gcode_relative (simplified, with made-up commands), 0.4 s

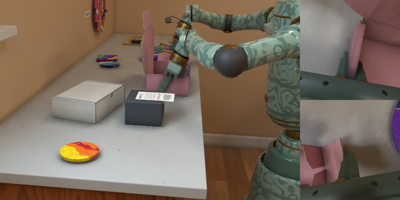R 566 -233 931, 45 22 -87, 2 -97 -24, 0. L 573 136 872, 44 -2 -90, -2 -100 1, 9. Base. Camera 490 1474 1285, 9 -94 -32, -99 -10 3

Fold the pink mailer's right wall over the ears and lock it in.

T1 G91 G1 X2.0 Y62.2 Z38.2
T2 G91 G1 X0.9 Y-0.8 Z0.0 A1.4 B-0.1 C0.2 S6.3
